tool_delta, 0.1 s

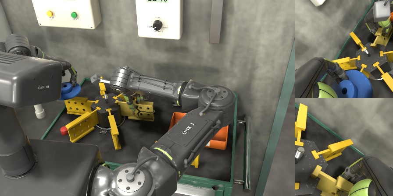R -89 722 877, 0 100 2, 30 -2 96, 0, tips 15 39 124, 25 53 125, 6 54 125, -10 41 58, -22 41 53. L -324 625 885, 0 100 0, -70 0 -72, 39, tips 14 -20 124, 24 -74 125, 6 -74 125, -10 -43 56, -22 -42 51. Base. Camera 1762, -4 62 79, 100 6 0

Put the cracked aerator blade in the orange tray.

R500501476501500500500t503522490i497489495m499490495r500501498l500500499 L500500500500500500485t501481495i499510498m500510497r500500500l501500500 B500500500
